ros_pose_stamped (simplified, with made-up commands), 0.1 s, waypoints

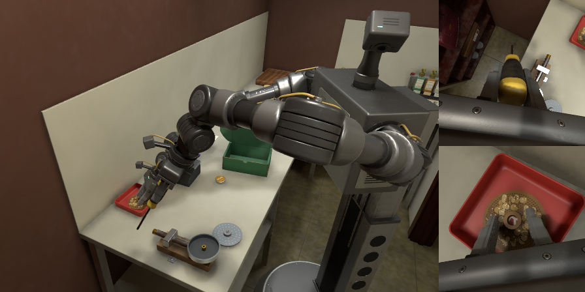R 779 -188 24, 59 10 -80, 17 -99 0, 42. L 659 194 369, 46 -5 -89, -31 -94 -11, 29. Base. Camera 591 825 908, -11 -84 -53, -99 12 3
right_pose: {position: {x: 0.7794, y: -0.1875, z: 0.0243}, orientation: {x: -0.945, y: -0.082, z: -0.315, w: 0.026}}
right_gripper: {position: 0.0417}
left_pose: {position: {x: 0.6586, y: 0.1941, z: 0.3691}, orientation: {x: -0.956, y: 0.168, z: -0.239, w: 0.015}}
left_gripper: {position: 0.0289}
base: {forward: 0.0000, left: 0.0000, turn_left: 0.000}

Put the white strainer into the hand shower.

right_pose: {position: {x: 0.7766, y: -0.1938, z: 0.0592}, orientation: {x: -0.945, y: -0.086, z: -0.315, w: 0.027}}
left_pose: {position: {x: 0.6581, y: 0.1942, z: 0.3692}, orientation: {x: -0.956, y: 0.168, z: -0.239, w: 0.014}}
left_gripper: {position: 0.0002}
